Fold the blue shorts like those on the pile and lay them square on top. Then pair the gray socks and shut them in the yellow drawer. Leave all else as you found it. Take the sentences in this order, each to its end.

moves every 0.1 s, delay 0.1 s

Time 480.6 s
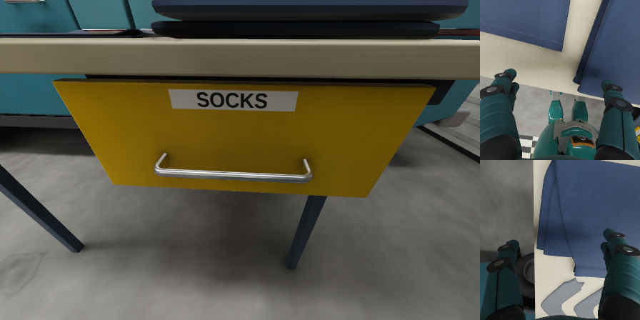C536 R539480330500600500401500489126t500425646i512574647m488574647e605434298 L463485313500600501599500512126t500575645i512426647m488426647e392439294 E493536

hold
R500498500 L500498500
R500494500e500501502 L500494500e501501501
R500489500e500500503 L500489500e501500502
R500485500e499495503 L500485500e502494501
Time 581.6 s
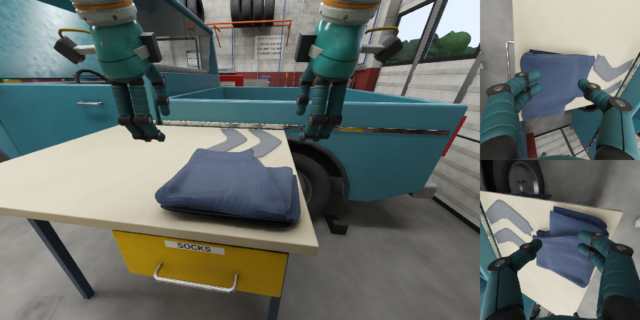C526 R526520331500591542500542409055t500463645i512536647m488536647e594479279 L457519331501590543500457590056t500537645i512464646m488464647e392450274 E500526

B514466531
B515465532
B516464533
B516463533
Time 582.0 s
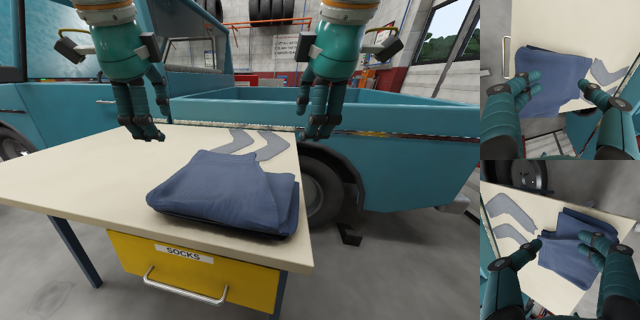C526 R526520331500591542500542409055t500463645i512536647m488536647e594479279 L457519331501591543500457591056t500537645i512464646m488464647e392450274 E500526

B516462534
B516462535
B517462535
B517461536
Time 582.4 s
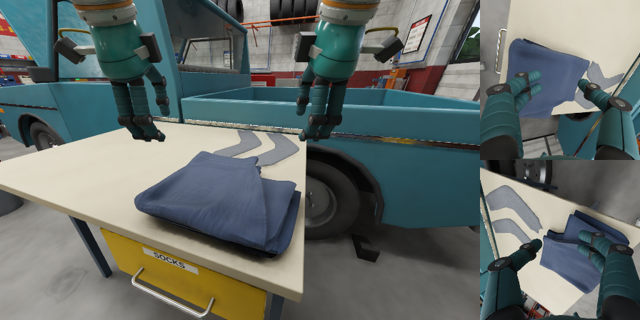C526 R526520331500591542500542409055t500463645i512536647m488536647e595479281 L457519331501591543500458591056t500537645i512464646m488464647e393450274 E500526

B517461536
B517461535
B517461535
B517461535
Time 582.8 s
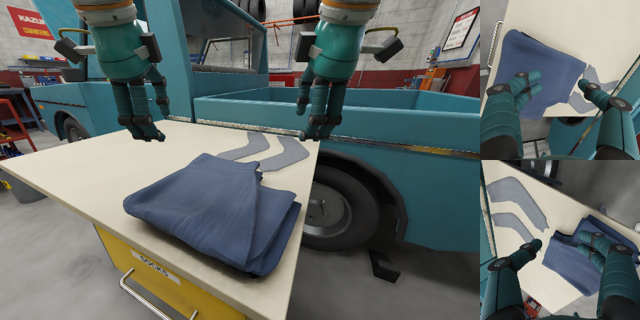C526 R526520331500591542500542409055t500463645i512536647m488536647e595479281 L457519331501591542500458591056t500537645i512464646m488464647e393450274 E500526

B516462535
B516463534
B516464533
B515465532
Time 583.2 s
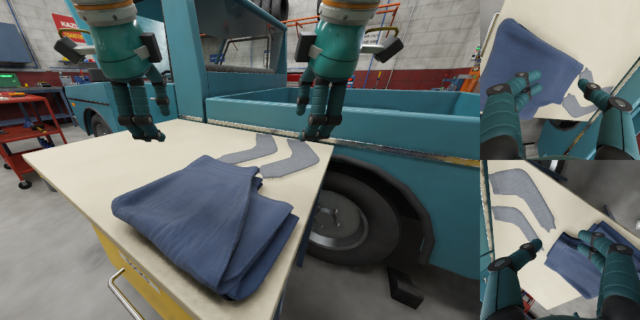C526 R526520331500591542500542409055t500463645i512536647m488536647e595479281 L457519331501591542500458591056t500537645i512464646m488464647e393450274 E500526

B514466530
B514467529
B514469528
B513471527
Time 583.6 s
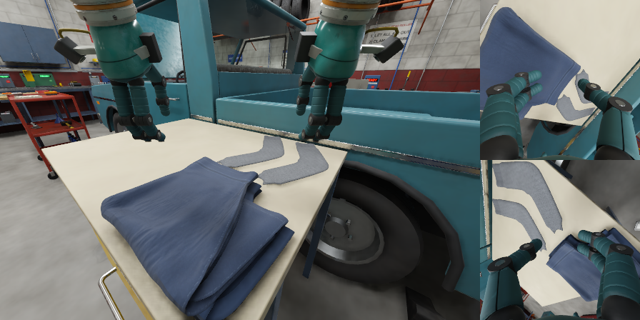C526 R526520331500591542500542409055t500463645i512536647m488536647e594479281 L457519331501591542500458591056t500537645i512464646m488464647e392450274 E500526

B512472526
B511474524
B510476522
B509478520
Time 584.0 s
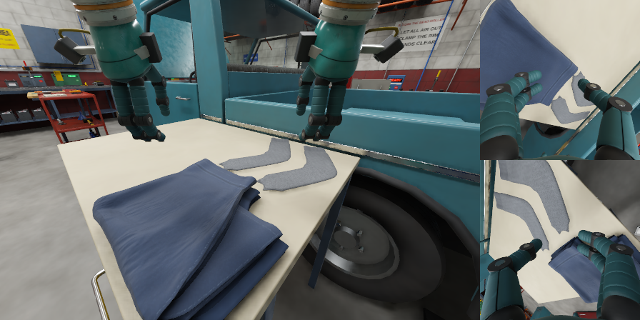C526 R526520331500591542500542409055t500463645i512536647m488536647e594479279 L457519331501591542500458591056t500537645i512464646m488464647e392450274 E500526

B508480518
B507483515
B506485513
B505487512
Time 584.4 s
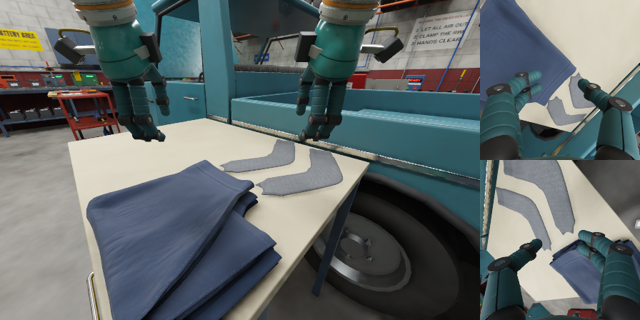C526 R526520331500591542500542409055t500463645i512536647m488536647e594479280 L457519331501591542500458591056t500537645i512464646m488464647e392450274 E500526

B504489510
B503492507
B502495505
B501497502
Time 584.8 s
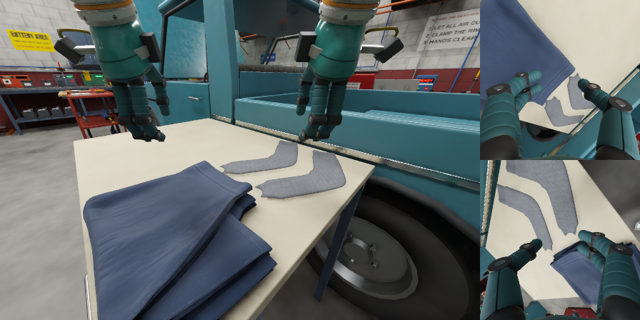C526 R526520331500591542500542409055t500463645i512536647m488536647e594479279 L457519331501591542500458591056t500537645i512464646m488464647e391450274 E500526

hold
B501499501
hold
B501498502
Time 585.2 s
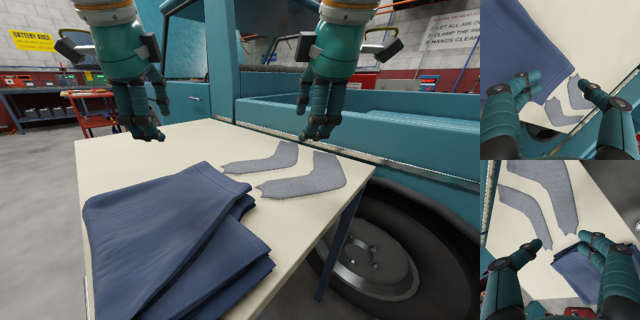C526 R526520331500591542500542409055t500463645i512536647m488536647e594479279 L457519331501591542500458591056t500537645i512464646m488464647e392450274 E500526

B501496503
B502495504
B502495505
B502495505
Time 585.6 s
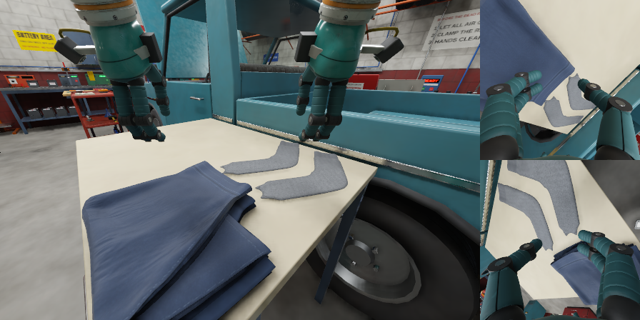C526 R526520331500591542500542409055t500463645i512536647m488536647e594479279 L457519331501591542500458591056t500537645i512464646m488464647e392450274 E500526

B503494506
B503493506
B503492507
B503492507
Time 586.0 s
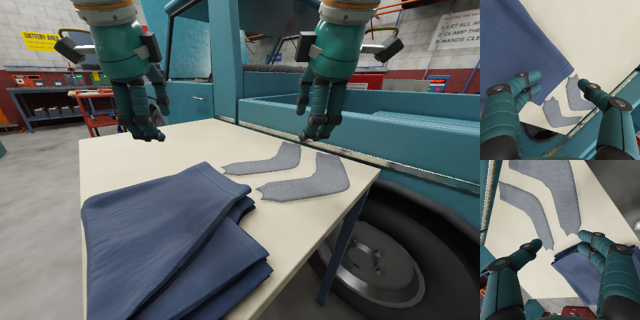C526 R526520331500591542500542409055t500463645i512536647m488536647e594479279 L457519331501591542500458591056t500537645i512464646m488464647e392450274 E500526

B503491508
B504491508
B504491508
B504491509
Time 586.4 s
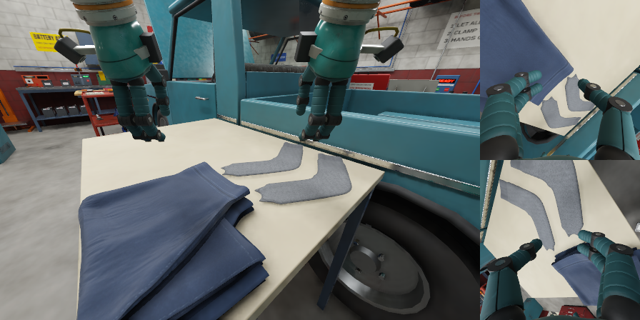C526 R526520331500591542500542409055t500463645i512536647m488536647e594479280 L457519331501591542500458591056t500537645i512464646m488464647e392450274 E500526

B504490509
B504490509
B504490509
B504490509
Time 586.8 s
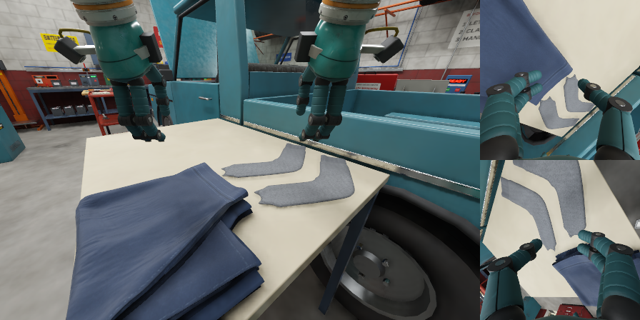C526 R526520331500591542500542409055t500463645i512536647m488536647e594479279 L457519331501591542500458591056t500537645i512464646m488464647e392450274 E500526

B504490508
B504491508
B503491508
B503491508
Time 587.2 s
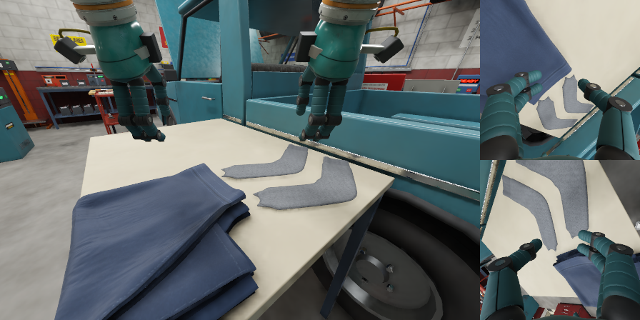C526 R526520331500591542500542409055t500463645i512536647m488536647e594479279 L457519331501591542500458591056t500537645i512464646m488464647e392450274 E500526

B504491508
B504492508
B503493507
B502493506
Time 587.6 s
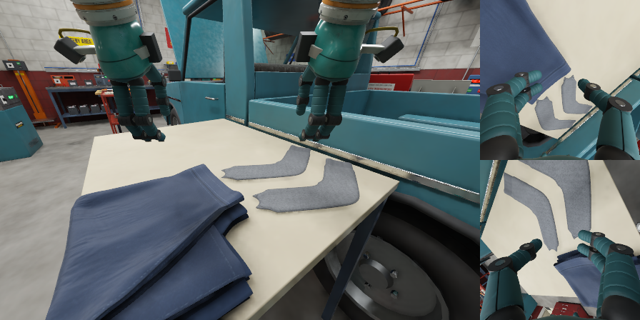C526 R526520331500591542500542409055t500463645i512536647m488536647e594479279 L457519331501591542500458591056t500537645i512464646m488464647e392450274 E500526

B502494505
B502495505
B502495504
B502496504
